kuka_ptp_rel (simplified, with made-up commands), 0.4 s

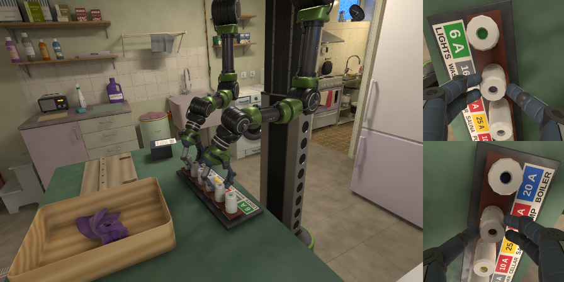R joints -29 -3 98 -15 -59 -156, 470 -33 96, -1 1 -100, -99 -15 1, 33, tips 0 -28 146, 12 22 147, -12 23 146. L joints -4 -4 100 14 -58 157, 501 169 95, -1 1 -100, 92 -40 -1, 32, tips 0 25 145, 12 -23 147, -12 -23 146. Torso joints 817. Base. Camera 902 685 529, -55 -74 -38, -78 62 -7

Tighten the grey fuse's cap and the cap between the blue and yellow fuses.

R: PTP_REL {A1 -4.79, A2 6.93, A3 -7.87, A4 -17.89, A5 -26.66, A6 45.79}
R: GRIP(13.1)
R: SET_thumb({thumb_x 0.0, thumb_y 15.3, thumb_z -4.4})
R: SET_index({index_x 0.0, index_y -12.2, index_z -2.8})
R: SET_middle({middle_x 0.0, middle_y -11.5, middle_z -3.1})
L: PTP_REL {A1 4.66, A2 5.96, A3 -6.64, A4 17.96, A5 -23.78, A6 -43.09}
L: GRIP(13.5)
L: SET_thumb({thumb_x 0.0, thumb_y -12.8, thumb_z -5.8})
L: SET_index({index_x 0.0, index_y 9.6, index_z -4.0})
L: SET_middle({middle_x 0.0, middle_y 8.3, middle_z -3.0})
